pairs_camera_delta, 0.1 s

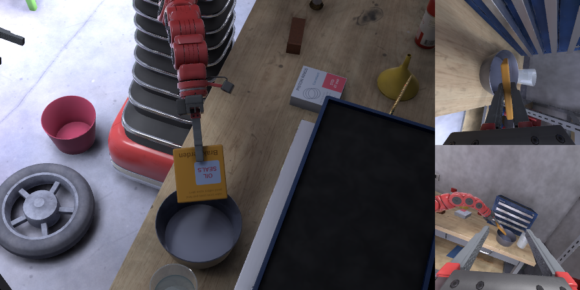R -449 -203 1353, 93 34 -11, -30 58 -76, 80. L -41 26 1454, 9 100 1, 3 0 -100, 14. Camera 1383, 1 -55 -84

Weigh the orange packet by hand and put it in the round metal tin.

R: position x=+0 y=+0 z=+0 rotation rx=+0.0 ry=+0.0 rz=-0.1 | L: position x=+2 y=+27 z=-20 rotation rx=+3.9 ry=+1.6 rz=+5.8 grip=-3
